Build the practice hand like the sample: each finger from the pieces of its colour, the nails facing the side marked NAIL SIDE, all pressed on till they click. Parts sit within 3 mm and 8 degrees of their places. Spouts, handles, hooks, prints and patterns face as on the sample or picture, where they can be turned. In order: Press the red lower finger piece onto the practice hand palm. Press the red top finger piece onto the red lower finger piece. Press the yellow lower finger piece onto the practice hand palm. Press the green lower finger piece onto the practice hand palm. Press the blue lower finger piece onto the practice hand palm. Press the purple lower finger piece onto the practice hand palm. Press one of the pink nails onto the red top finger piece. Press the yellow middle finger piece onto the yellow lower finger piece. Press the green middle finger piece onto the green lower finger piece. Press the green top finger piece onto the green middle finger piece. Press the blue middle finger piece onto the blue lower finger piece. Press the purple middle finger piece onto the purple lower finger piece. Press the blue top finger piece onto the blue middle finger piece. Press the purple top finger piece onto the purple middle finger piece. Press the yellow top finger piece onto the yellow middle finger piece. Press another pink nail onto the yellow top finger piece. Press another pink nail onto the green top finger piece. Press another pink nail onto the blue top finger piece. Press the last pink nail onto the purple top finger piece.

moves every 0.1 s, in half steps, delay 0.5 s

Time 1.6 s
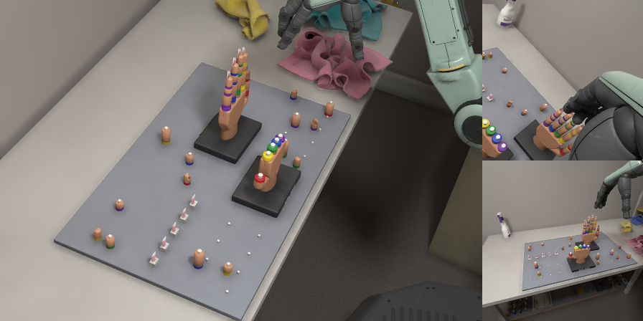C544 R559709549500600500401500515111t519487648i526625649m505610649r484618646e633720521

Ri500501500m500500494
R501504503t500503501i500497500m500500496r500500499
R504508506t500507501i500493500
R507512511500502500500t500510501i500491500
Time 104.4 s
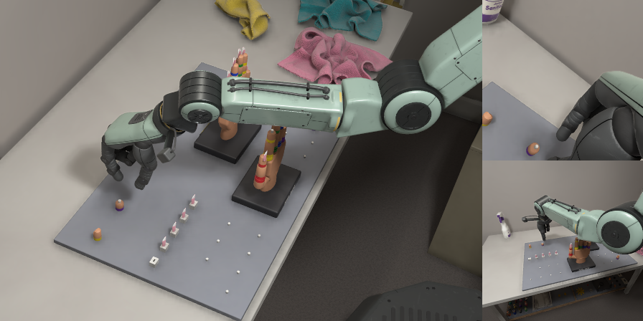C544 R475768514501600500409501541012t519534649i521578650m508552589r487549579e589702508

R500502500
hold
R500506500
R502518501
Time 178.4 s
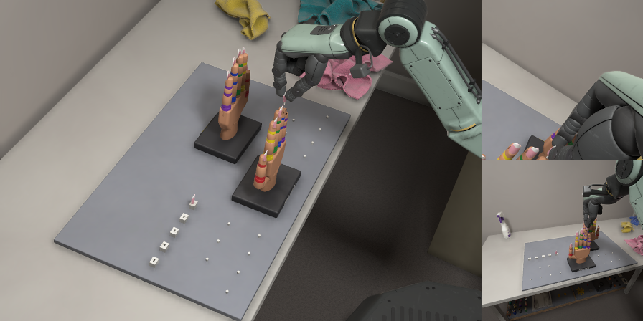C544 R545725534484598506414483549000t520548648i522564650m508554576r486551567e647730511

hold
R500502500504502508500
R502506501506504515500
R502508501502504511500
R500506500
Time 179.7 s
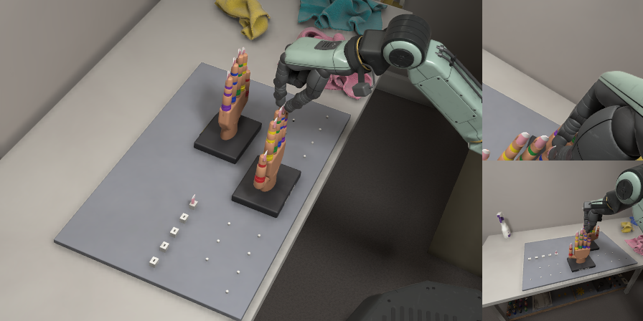C544 R546731534477597508417476550000t520548648i522564650m508554576r486551567e658730510

R500526500
R500526500
hold
hold
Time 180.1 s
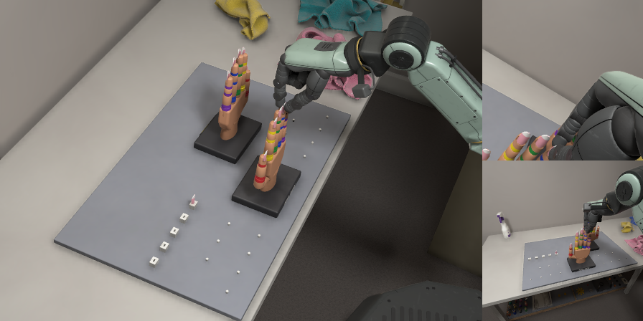C544 R546732534477597508417476550000t519548648i522564650m508554576r486551567e658730510

R499514502t501507498i501493497
R499506502t500502499i500497499
R497504501t500499500i500501500
hold
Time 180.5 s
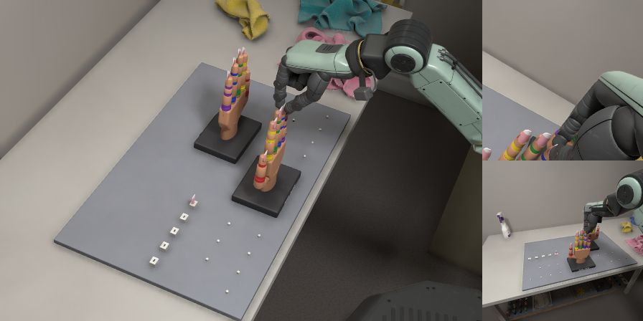C544 R546732534475597508417475550000t519549648i522565650m508554576r486551567e660729509

Ri500501500
Rt500499500i500502500
Rt500497500i499504500
Rt500492500i499508500m500498503r500499503
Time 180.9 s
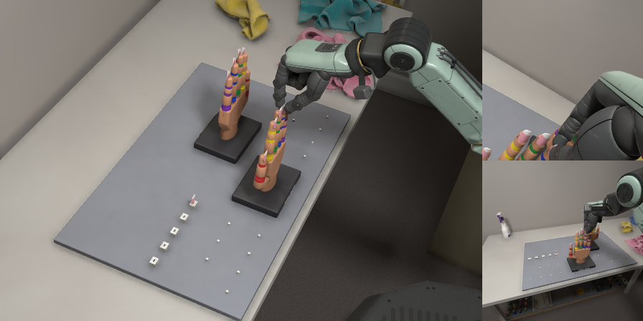C544 R546732534476597508417476550000t519548648i522566650m508554576r486551567e659730509

R500504500t501491500i499509500m500499504r500497507
Rt500494500i499506500m500499509r500497508
R500496500t500499500i500501500m500501506r500499507
R500482500i500498500m500500504r500500505
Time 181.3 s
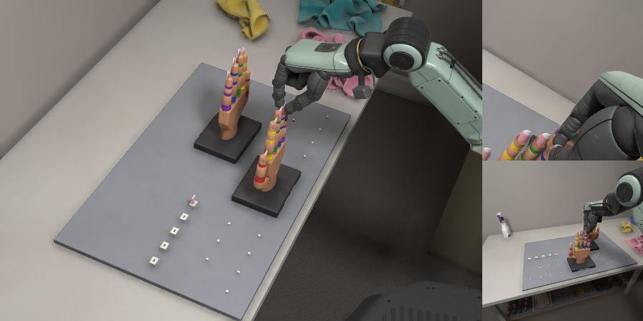C544 R546732534477597508417476550000t519547648i522567650m508554576r486551567e659730510

R498468499m500500503
R492454499t500500501m500500503r500500502
R484448499
R462464494499500497500m500500503
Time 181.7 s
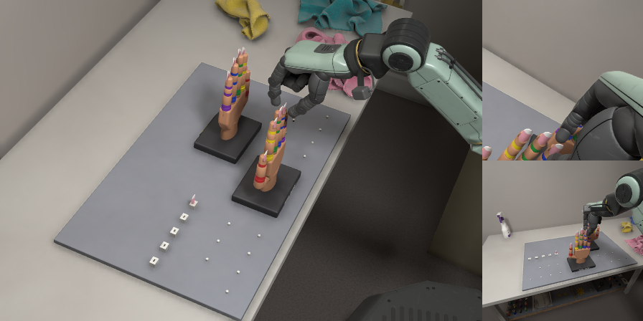C544 R546733534477597508417476550007t519538648i521576650m508553583r486548575e659730509

R441492488499502496500
R429528480499504496500
R425556471499504496500
R432574464499506497500
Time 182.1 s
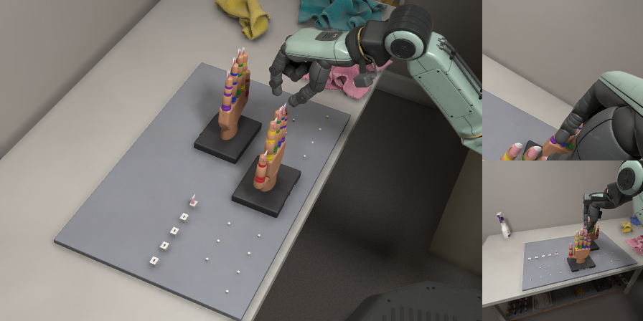C544 R545724534477597508417476550005t519539649i521574650m508553587r486548579e654730510

R441584463498506499500
R444590464498504499500
R448594468498504499500
R449596468500502500500
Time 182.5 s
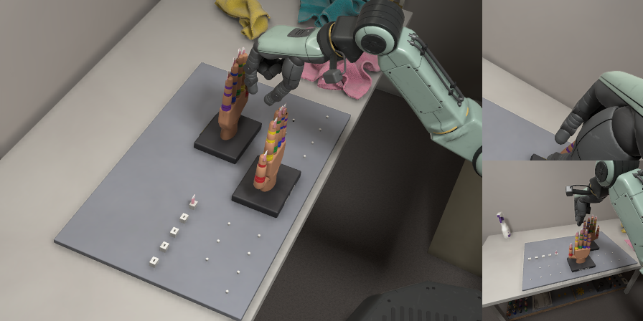C544 R532726531480598508417479552005t519539649i521573650m508553589r486549579e639729511

R453594471500500500500
R461588476498500499500
R470580483
R482560490
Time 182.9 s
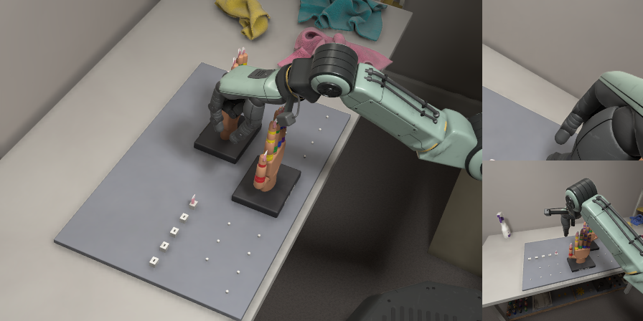C544 R518744523483598508419482555005t519539649i521573650m508553589r486549579e634728510

R495542496500500500500
R500522500
hold
hold
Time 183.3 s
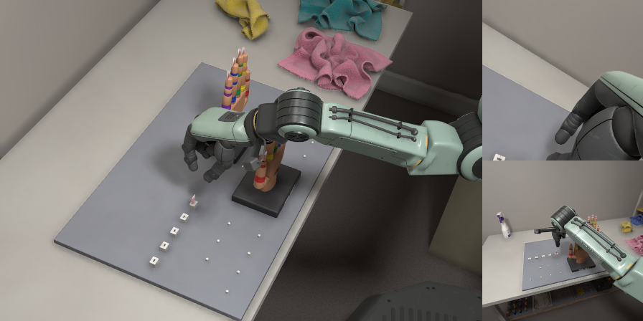C544 R509764517485599507419483556005t519539649i521573650m508553589r486549579e629728508

hold
R502518501
R502534501500498500500t500503499i500499500
R502530501t500506499i500496500
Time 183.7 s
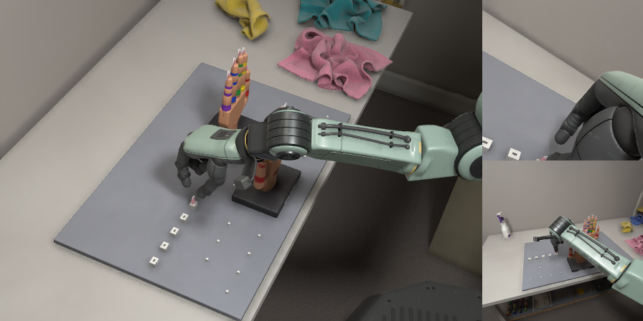C544 R507771516485599507419483556005t519539649i521573650m508553589r486549579e628727508

R500516500t500506500
Ri500496500
Rt500503500i500496500
Rt500504500i500495500
Rt500505500i501495500
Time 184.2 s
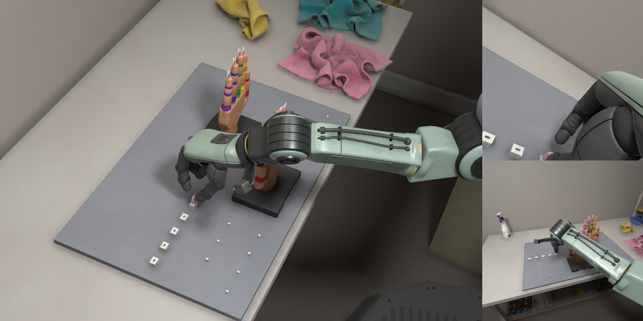C544 R507775517485599507419483556004t519539649i521573650m508553589r486549579e629727508

Rt500503500i501496500
Rt501503498i501496498
Rt501506497i501492497m500500497r500500497
Rt501510496i501491496m500500496
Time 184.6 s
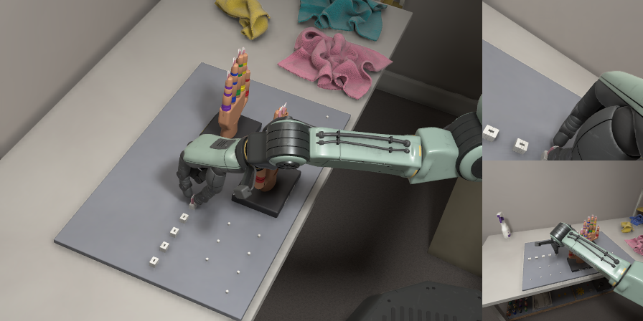C544 R507777517485599507419483556000t519545649i522568650m508553589r486549579e629727508

Rr500500496
Rm500500496r500500497
R500498500m500500496r500500497
R500486500m500500496r500500497
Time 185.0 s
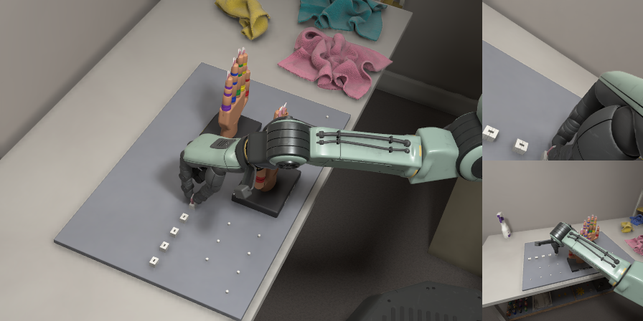C544 R507777517485599507419483556000t519547649i522566651m508553589r486549579e629727508

R502470501m500500496r500501497
R509450505
R517434512m500500497r500501497
R527420522m500500497r500501497
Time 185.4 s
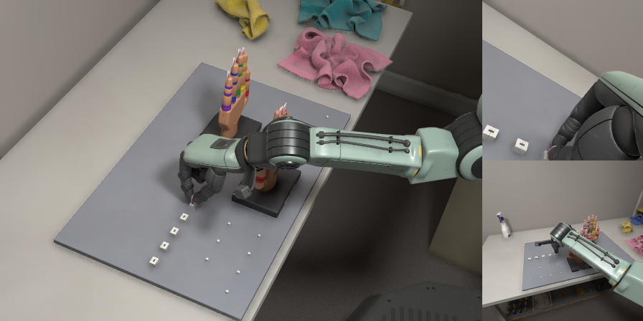C544 R507777517485599507419483556000t519548648i522565650m508553585r486549575e629727508

R533414528
R540414532500502500500m500501498r500501498
R545418536
R549420542501502498500
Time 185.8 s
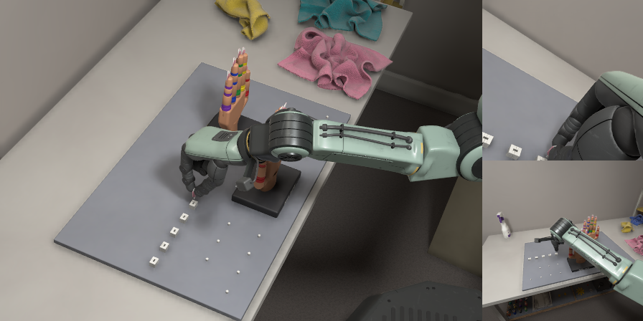C544 R508771517485599507419483556000t519548648i522565650m508553580r486549571e629728508

R554424546501504498500
R558430547
R561434546501504498500
R566438543
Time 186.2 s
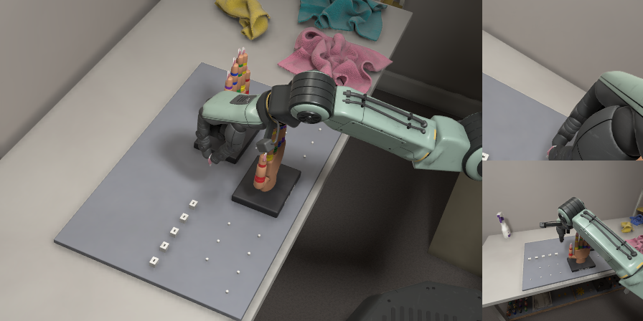C544 R515753523484598507419483556000t519548648i522565650m508553577r486551568e633728510

R568448536501502498500
R566468522
R559490507
R545518498
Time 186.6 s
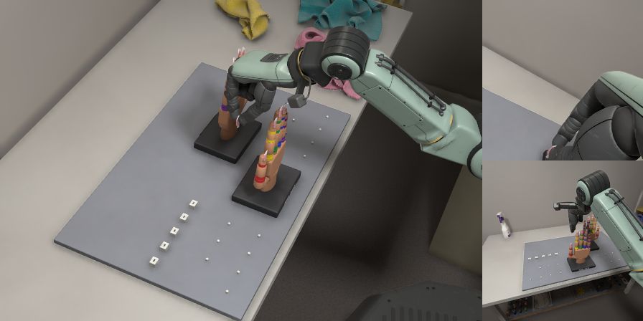C544 R527736532484598507420483557000t519548648i522565650m508554576r486551568e637729511

R527538496
R511540498
R504532499
R500518500
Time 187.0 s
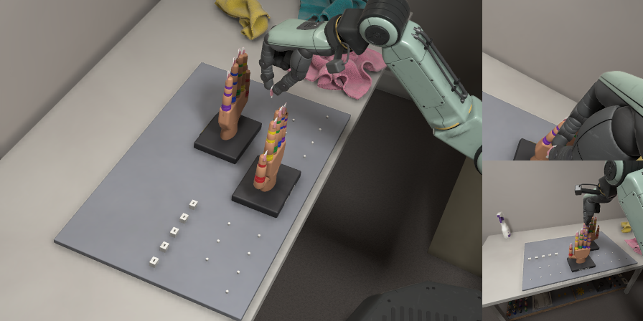C544 R541725539484598508421483559000t519548648i522565650m508554576r486551568e642729512

R500506500
hold
hold
R501504503502494507500
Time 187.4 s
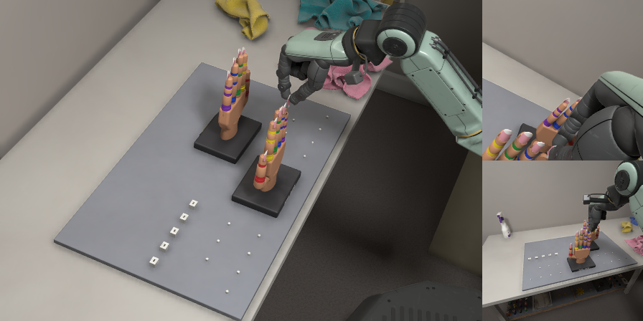C544 R548731539485599508421483559000t519548648i522565650m508554576r486551568e653730510

R501506503502488511500
R502506501
R500506500501496503500
R498508499
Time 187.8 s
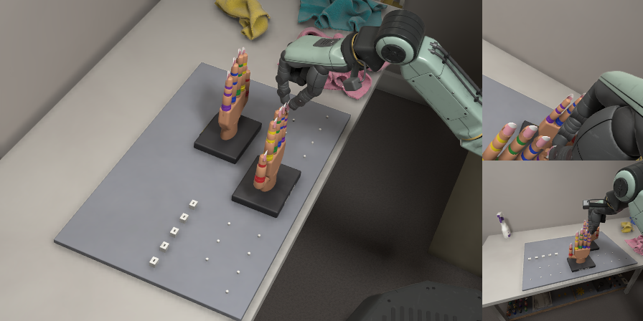C544 R548733539485599508421483559000t519548648i522565650m508554576r486551568e654730510

R500510500
hold
hold
R500500500
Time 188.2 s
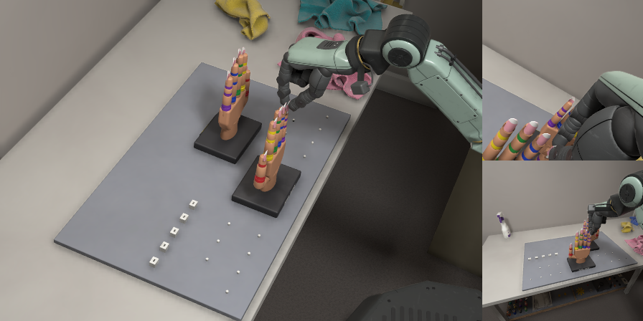C544 R548734539479598508419478554000t519548648i522565650m508554576r486551568e659729509

hold
R500502500
R500508500
R500516500
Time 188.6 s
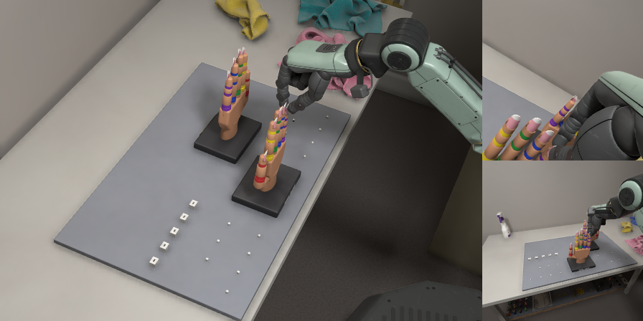C544 R548736539479597508418478553000t519548648i522565650m508554576r486551568e661729509

R500522500
R500526500
hold
hold
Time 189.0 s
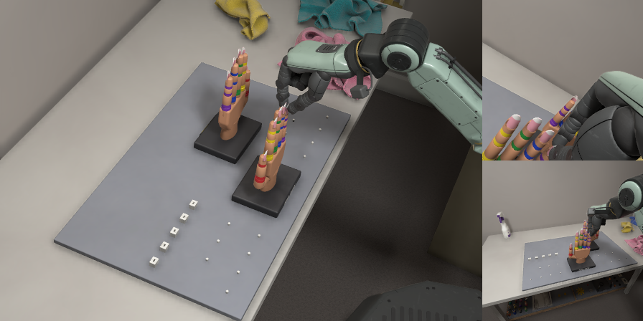C544 R548736539479597508418478553000t519548648i522565650m508554576r486551568e661729509

hold
R500514500t501504499i501495499
R500506500t500501500i500500501
R499504502t500499500i500501500
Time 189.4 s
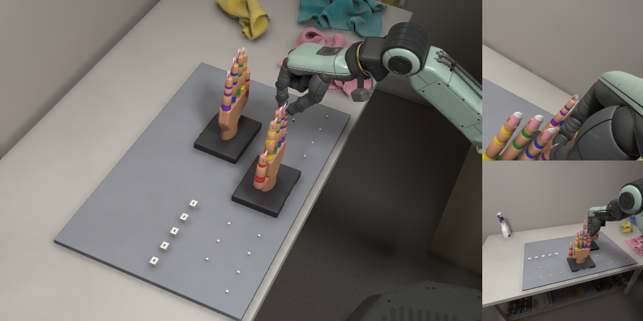C544 R548737539478597509419477553000t519549648i522566650m508554576r486551568e662729508

hold
Rt500499499i500501499
Rt500499500i500502500
Rt500495500i499506500m500500501r500500501
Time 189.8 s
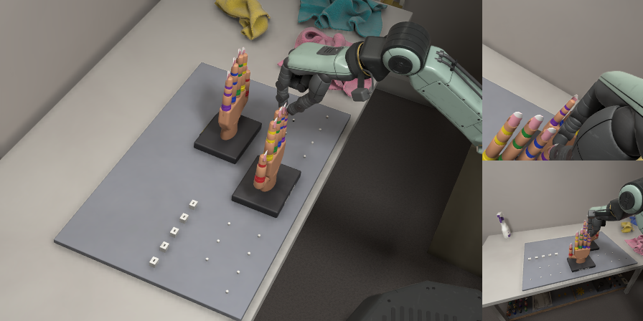C544 R548737539478597509419477553000t519549648i522566650m508554576r486551568e662729508

Rt500492501i498507500m500501504r500498506
Ri498508501m500499508r500497508
Rm500496507r500498508
R498498499i500500501m500499507r500500506
